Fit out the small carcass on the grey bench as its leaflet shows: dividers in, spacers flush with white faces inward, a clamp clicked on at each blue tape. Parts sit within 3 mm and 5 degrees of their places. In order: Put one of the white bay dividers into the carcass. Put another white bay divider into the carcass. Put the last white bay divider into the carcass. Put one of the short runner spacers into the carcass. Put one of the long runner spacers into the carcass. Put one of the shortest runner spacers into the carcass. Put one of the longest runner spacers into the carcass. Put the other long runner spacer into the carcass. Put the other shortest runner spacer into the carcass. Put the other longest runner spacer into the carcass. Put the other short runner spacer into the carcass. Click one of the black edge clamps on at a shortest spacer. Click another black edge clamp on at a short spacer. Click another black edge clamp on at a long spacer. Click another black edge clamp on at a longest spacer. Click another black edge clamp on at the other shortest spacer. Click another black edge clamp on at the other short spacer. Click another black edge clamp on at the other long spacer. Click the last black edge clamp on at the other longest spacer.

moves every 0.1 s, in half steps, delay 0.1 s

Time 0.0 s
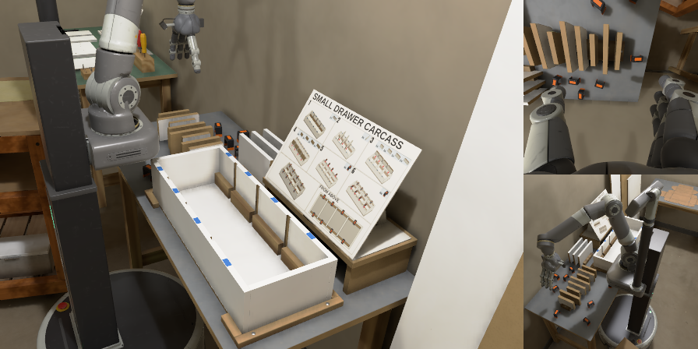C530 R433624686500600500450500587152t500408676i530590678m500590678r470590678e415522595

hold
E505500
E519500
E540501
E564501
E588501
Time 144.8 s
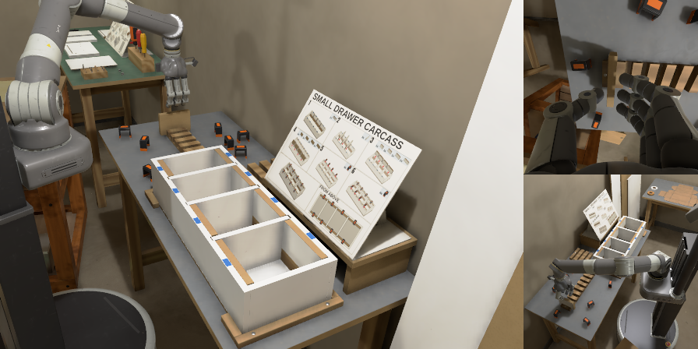C530 R419663685498600504550504413023t500476676i530522678m500522678r470522678e348564621

R502542501
R500538500
R501534498t500503500i500496500m500496500r500496500
R500520500t500504500i500495500
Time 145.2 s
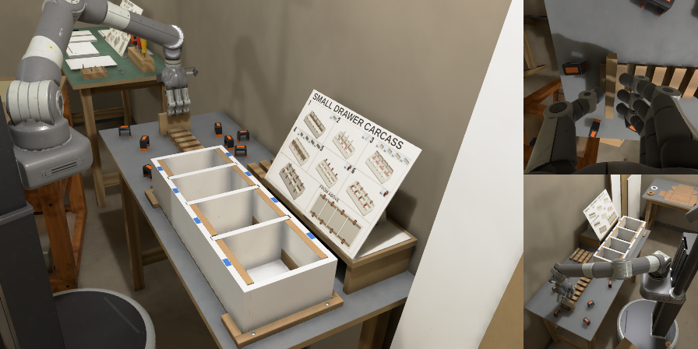C530 R419673685498600503550504413023t500476676i530522678m500522678r470522678e349568624

R500508500t500504500m500495500r500496500
Rt500504500i500495500m500495500r500495500
Rt500499500i500495500m500499500
R500502500i500501500m500501500r500495500
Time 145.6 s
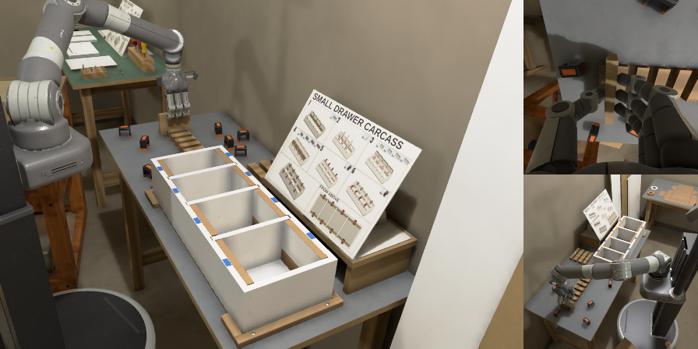C530 R419676685498600503550504413016t500479676i530518678m500517678r470518678e349570625

Rt500505498i500499499m500498499r500499499
Rt500511496i500497498m500495498r500498498
Rt500515495i500494498m500493498r500496498
R500494500t500513496r500495498
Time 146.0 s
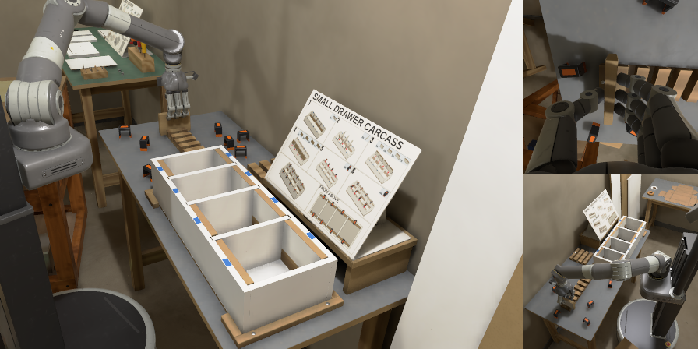C530 R419677685498600503550504413015t500479675i530517678m500517678r470517678e349570625

R500472500t500511496i500493498m500493498
R501444498r500494498e493478488
R502416494
R501402488500504500500
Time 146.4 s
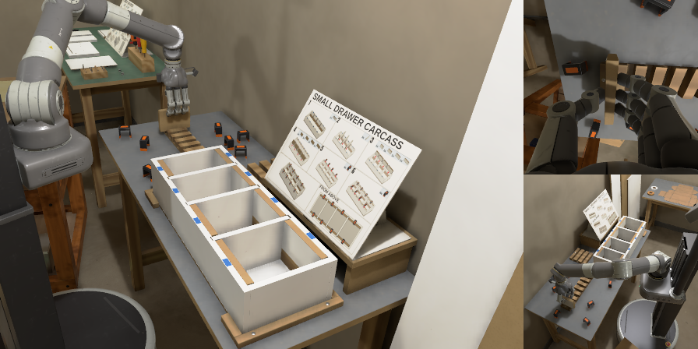C530 R419671685498600503550504413013t500480675i530517678m500517678r470517678e348567623

R508400471500508500500
R510410453498512499500
R514428431498520501500
R519446414499524502500
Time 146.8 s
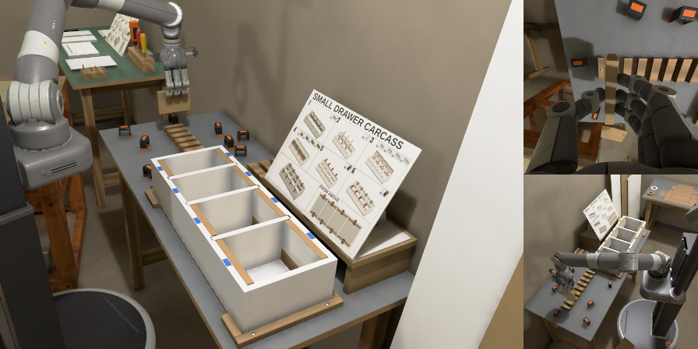C530 R420650678499600504545504411013t500480675i530517678m500517678r470517678e347555615

R521462404500526500500
R521470400498528499500e482466466
R519478399498528501500
R521484398498530501500
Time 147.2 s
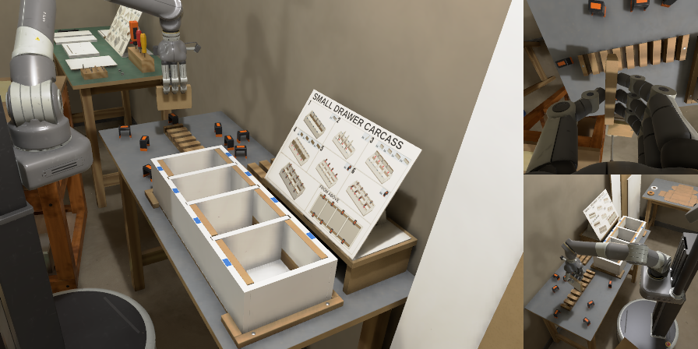C530 R424640658500600505526505404013t500480675i530517678m500517678r470517678e343545606

R524486395498530501500
R524488397498528499500
R521492398498528499500
R522494396498530501500
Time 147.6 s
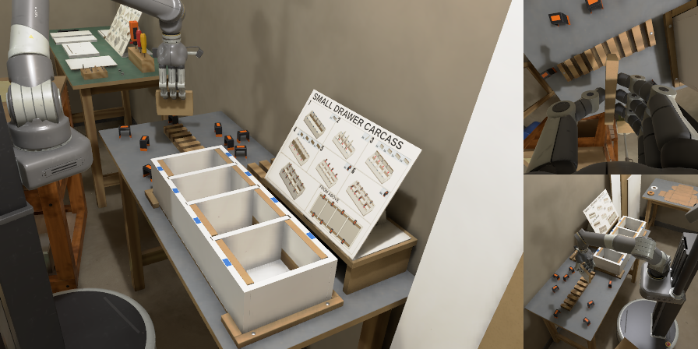C530 R429637636500600505504505400013t500480675i530517678m500517678r470517678e341538598

R522496396498530501500
R522498396498530499500
R522498396498528499500
R521500398498528499500
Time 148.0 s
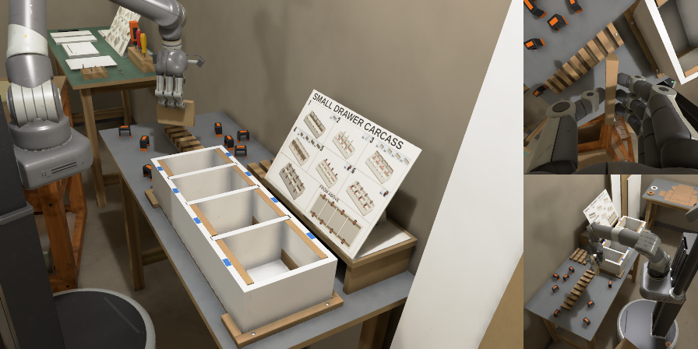C530 R434636612501600505481505402013t500480675i530517678m500517678r470517678e341535593

R524500397498530501500
R524500397498530501500
R522500396498528499500
R521500398498528499500
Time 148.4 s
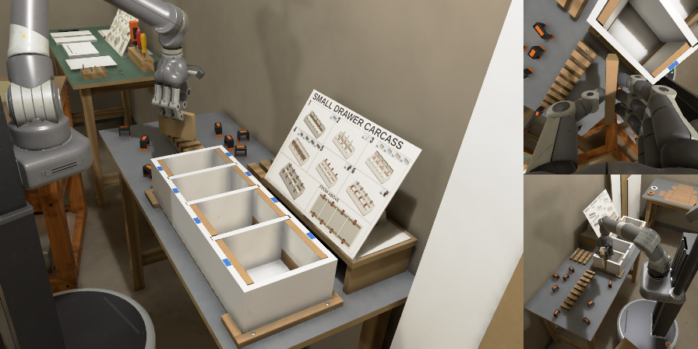C530 R438636592501600504462505408013t500480675i530517678m500517678r470517678e346533592

R521500398498528499500
R523502399498530499500
R523500399498530499500e549492488
R521500398498528499500
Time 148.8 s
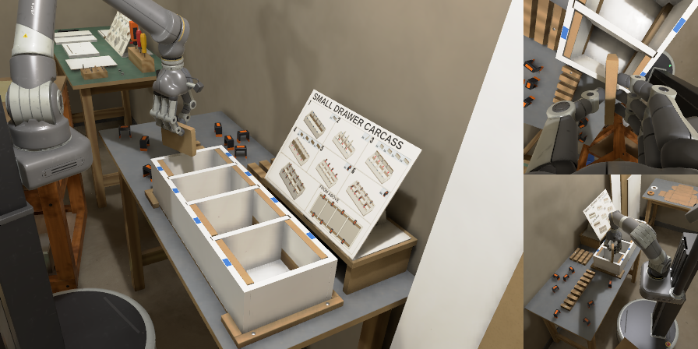C530 R444637566502600504440504420013t500480675i530517678m500517678r470517678e354532591

R521502398498528499500
R521506398498528499500
R523508400498528499500
R522508402498528499500
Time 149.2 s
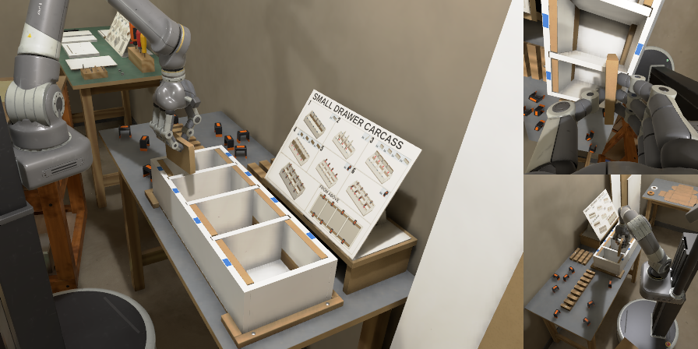C530 R449638543503600503424504435013t500480675i530517678m500517678r470517678e368529586

R517506422498522499500e552498475
R512506447498516499500
R505502474
R503500490
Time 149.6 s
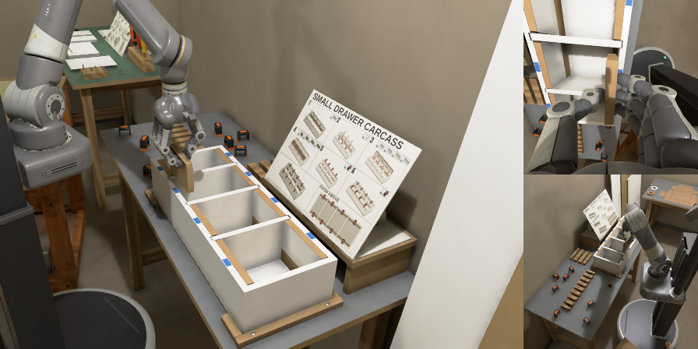C530 R452639526503600502414504449013t500480675i530517678m500517678r470517678e380529581

hold
R501498498500502500500
Rm500492497
hold
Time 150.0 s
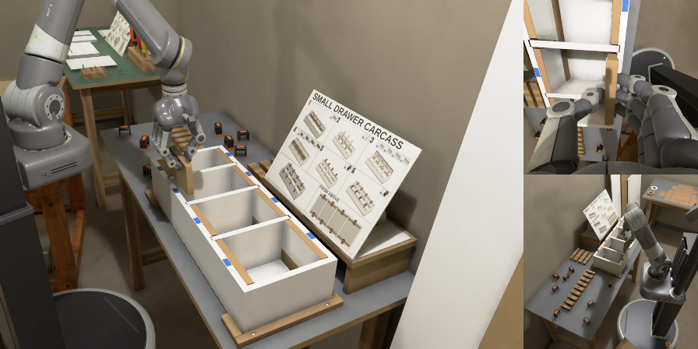C530 R453639525503600502413504450013t500480675i530517678m500517678r470517678e381529580

hold
hold
R501512502499500498500t500509497
R503522505495500497500t500508498i500494498m500493498r500495499
R501520504t500507498i500495498r500496499
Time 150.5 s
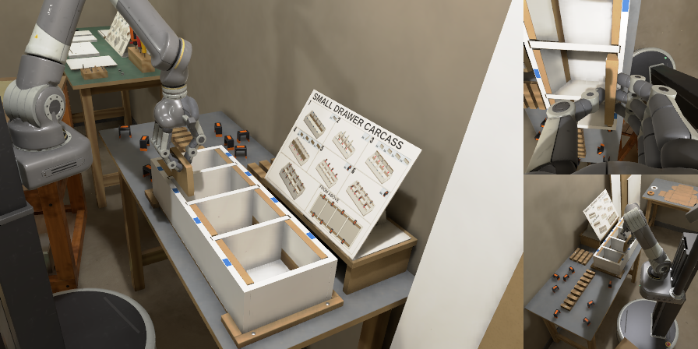C530 R453641525504600501413504451013t500480675i530517678m500517678r470517678e382530581

R497512503t500506498m500494498
R498508501m500495498
R499508502i500496499r500497499
R500514500502500501500t500506498
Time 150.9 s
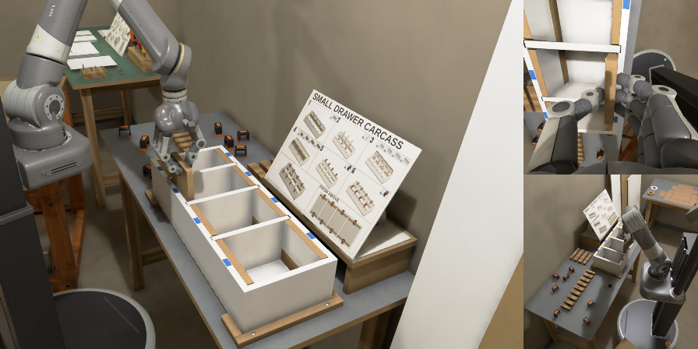C530 R453644525504600500413504450014t500480676i530516678m500517678r470517678e382531583

R500522494506500502500i500497499
R500534494
R497544495499500502500
R496546499
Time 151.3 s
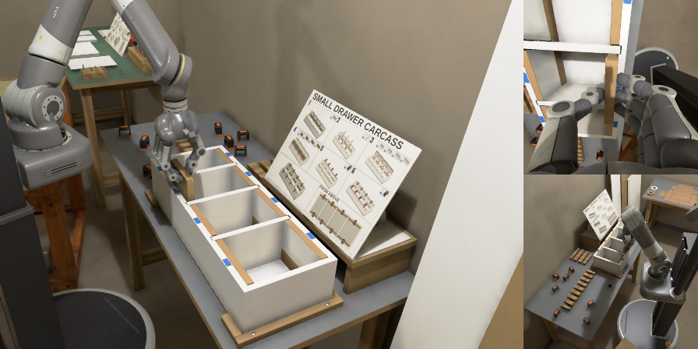C530 R453651524503600502413504451014t500480676i530517678m500517678r470517678e387531581

R498542499
R498530499500500500500t500505498
R498518499499500502500
R499510502493500512500
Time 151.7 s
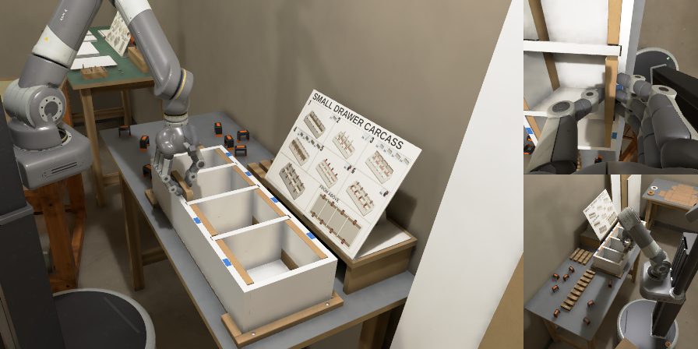C530 R452659524502600502413502450014t500479676i530517678m500517678r470517678e393534582

R503506503486500523500
R505506503484500529500
R506508502484500529500
R504508501484500529500
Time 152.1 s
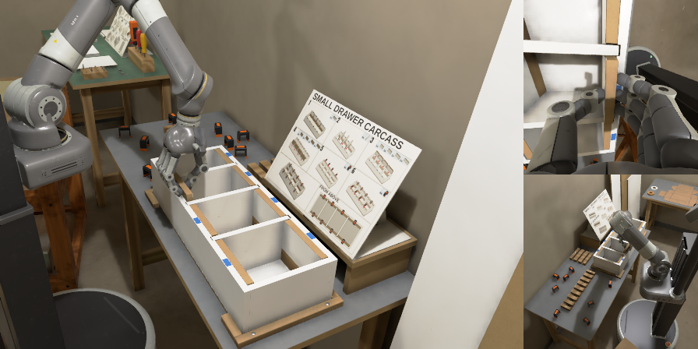C530 R453660525487599493414486451014t500479676i530516678m500516678r470517678e400543589

R503508503484500529500
R503510503484500529500
R504510501484500529500
R502512501484500529500
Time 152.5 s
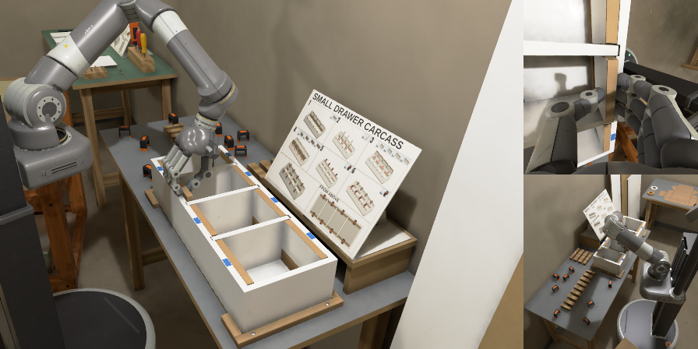C530 R453662525464591480421459455015t500478676i530517678m500517678r470517678e408555595

R502512501484500529500
R502514501484500529500
R502516501485500527500t500506498i500498499m500498499r500499499
R500512500491500518500t500503499i500501500m500501500r500501500
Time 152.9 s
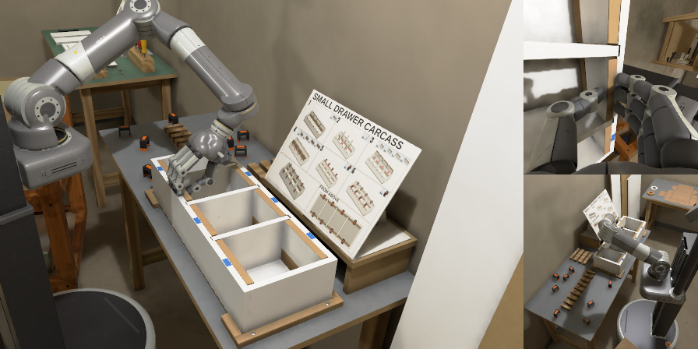C530 R454664526445578469432437462015t500478676i530517678m500517678r470517678e417567598

Rt500497500i500506500m500505500r500505500
R497504497t500493500i500508500m500508500r500508500
Ri500508500m500508500r500508500
Rt500494500i500505500r500505500
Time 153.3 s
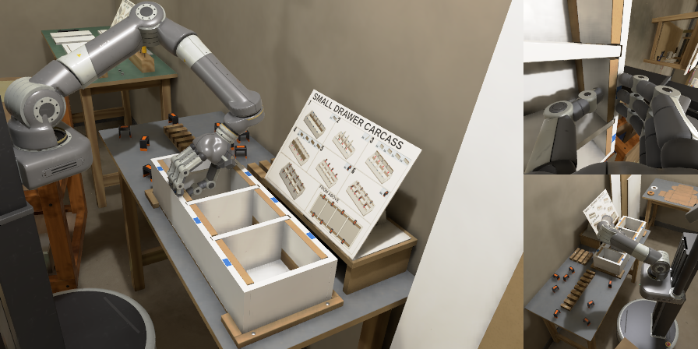C530 R454665526441574467436432463025t500475675i530523678m500523678r470523678e420572598

Rt500496500i500502500
Rt500499500
hold
R500498500501500498500
R499486502504500493500
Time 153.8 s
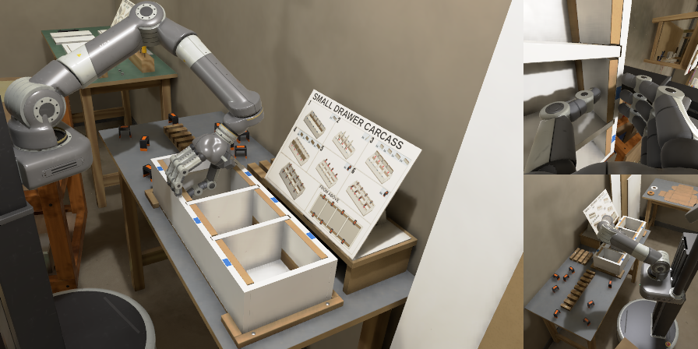C530 R454665525441574467436433463032t500471676i530526678m500526678r470526678e420572598

R501472502508500486500
R500460500512500478500
R498454499515500475500
R495452505515500473500
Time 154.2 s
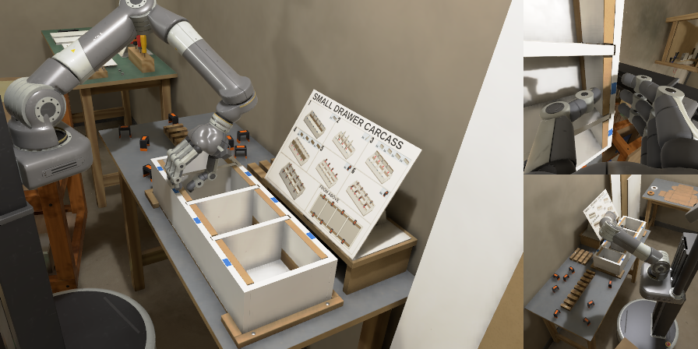C530 R455659526450581471429442459032t500471675i530526678m500526678r470526678e415563597

R491458512516498471500
R485470525515494473500
R478480536515490475500t500495500i500505500m500505500r500505500e415434485
R476484541517488474500t500487500i500513500m500513500r500514500e410434482
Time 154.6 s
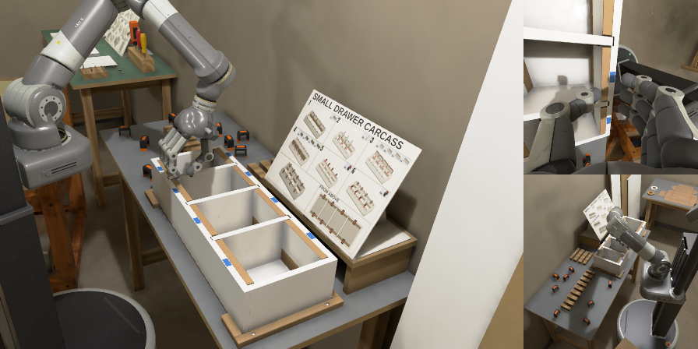C530 R452650530471594483420467450032t500471675i530526678m500527678r470526678e400548595

R476484543517490474500t500487500i500514500m500513500e409442478
R476486543517490476500i500510500
R477488539516490477500t500495500r500504500
R482490530513492483500
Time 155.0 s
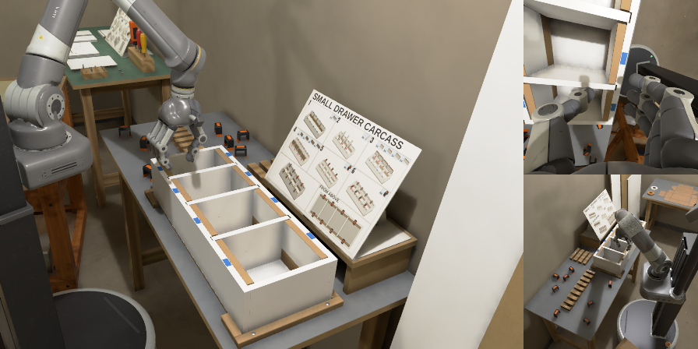C530 R447647540492600494420490441057t500459676i530540678m500539678r470539678e380534589

R489494520509494490500m500501500
R495498511505498495500
R498498506
hold
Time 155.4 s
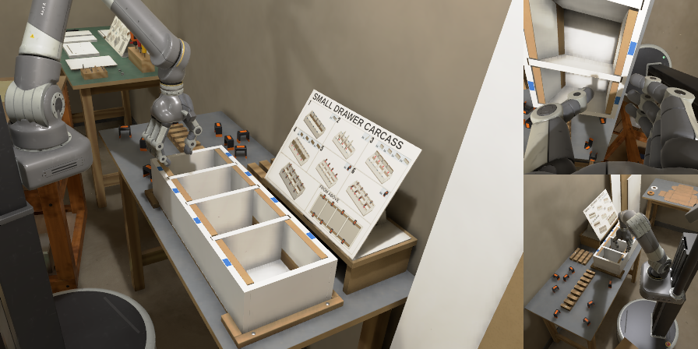C530 R445646544500600500422500438059t500458676i530540678m500540678r470540678e369529585

hold
hold
R500500500501498498500t500497501i500505501m500503501r500505501
Rt500486504i500520502m500515503r500520502
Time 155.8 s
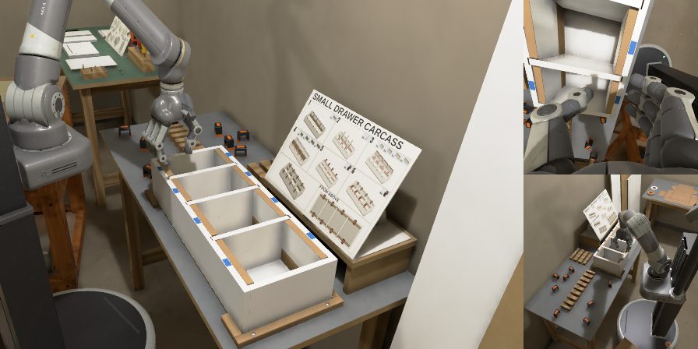C530 R445646544500600500422500438060t500458676i530541678m500540678r470540678e369529585

R498500499500500500500t500467505i500548498m500531504r500551497
Rt500457501i500566487m500537501r500569485
Rt500463497i500554484m500535497
Rt500476495i500534484m500522496r500533483
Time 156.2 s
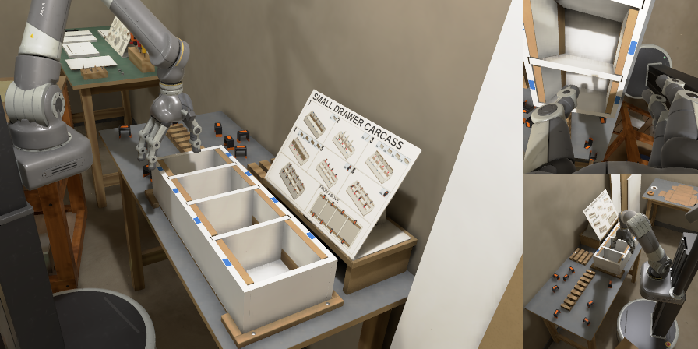C530 R445646544500600500422500437128t500423681i530597674m500574682r470599673e369529585

Rt500489496i500518487r500517488
Rt500496498i500511491r500511492
hold
R496500507500498500500t500507499m500492499
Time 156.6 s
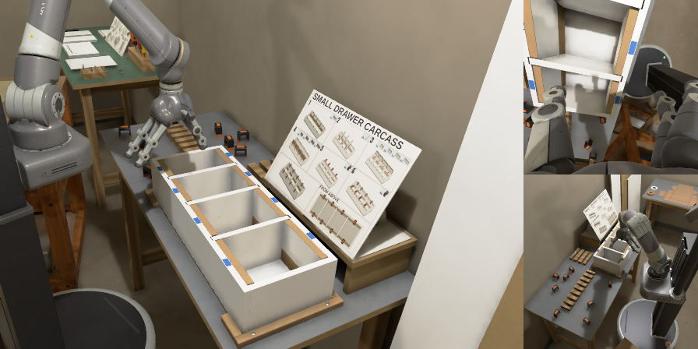C530 R445646544500600500422500437152t500408676i530623659m500590679r470624657e369529585

R490504522500494500500t500511500m500488500
R481506540500490500500t500511499m500489499
R472508557500488500500t500509499m500489499
R470512566500486500500t500508499m500489499e453504512
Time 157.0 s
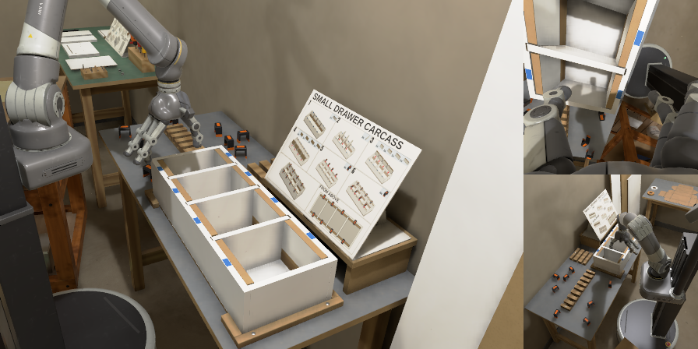C530 R442647551500600500426500433135t500419676i530624657m500578678r470623659e365529586

R469514568499484502500t500507500m500488500
R467514568499482502500t500507500m500487500
R467514568502482501500t500507500m500487500
R467516568502482501500t500508500m500487500
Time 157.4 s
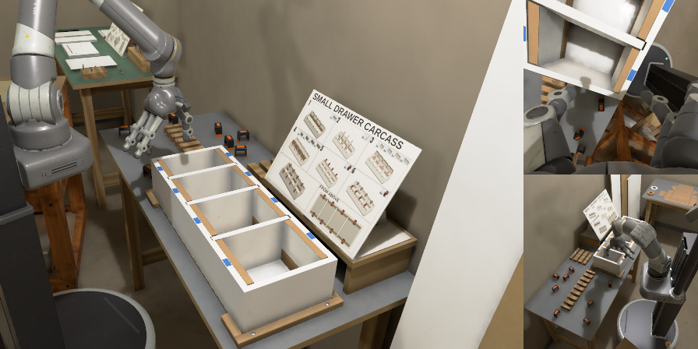C530 R435650566500600499435499424112t500427676i530624657m500562678r470623659e354531590

R469518568500484500500t500508499m500487500
R469518568500484500500t500509500m500487501e465508505
R467518568501484502500t500509500m500488500e471504500
R468520566501484502500t500510500m500489500e472508503
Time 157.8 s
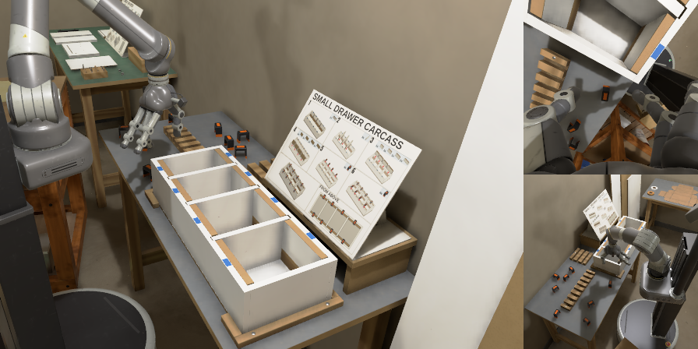C530 R429653580500600499444499417090t500435676i530624657m500549678r470623659e345534593

R469520568502484501500t500510500m500495500e471510507
R467518568502482501500t500510500m500496500e471510507
R467518568500482500500t500510500e473510507
R469518568500484500500t500512500
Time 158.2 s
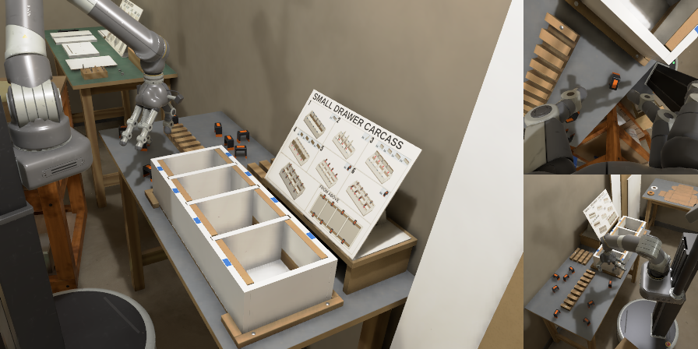C530 R420658596500600499457498410069t500447676i530624657m500539678r470623659e338536595

R469518568502484501500t500512500
R468520566502484501500t500501499i500499501m500495499r500501499
R469518568502484501500t500502500i500501500m500499500r500502498
R469518568500482500500t500502500m500498500
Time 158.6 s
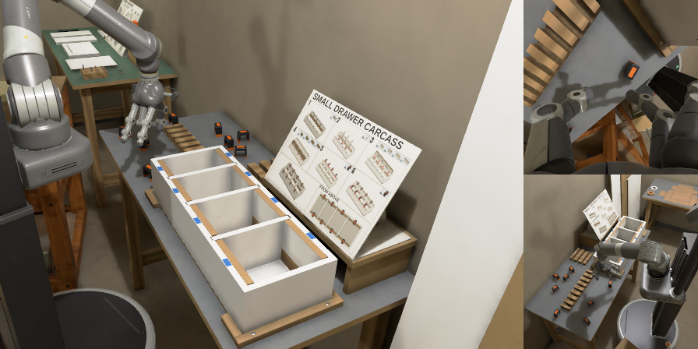C530 R413663612500600498468498405057t500456676i530624657m500536678r470622659e332540597

R467520568500482500500t500506499i500497502m500495499r500501499
R468520566502484501500t500501500i500499500m500501500r500503497
R470522566502484501500t500502500i500502498r500504496
R470522566500484500500i500505496
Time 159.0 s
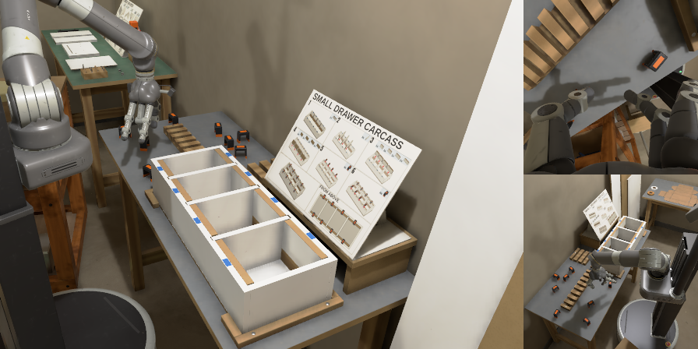C530 R406667627500600498481498402052t500459675i530619662m500535677r470621660e328544601

R470524566500484500500
R468524564502484501500
R471524563502484501500
R475520553502488501500
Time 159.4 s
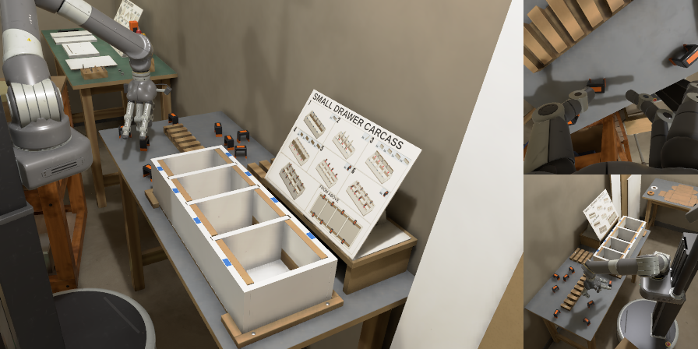C530 R399673642500600497494497400054t500460676i530624657m500537678r470622660e325550605

R484514535502492501500
R491508518
R496502507500498500500
R499500504
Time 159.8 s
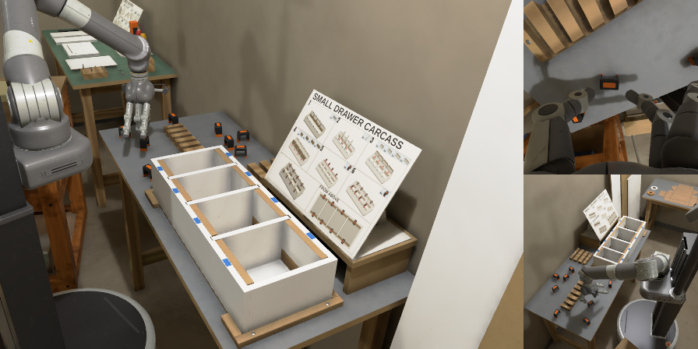C530 R396676649500600498499498400054t500460676i530624657m500537678r470622660e324554608

hold
R502500501
R500500500
hold
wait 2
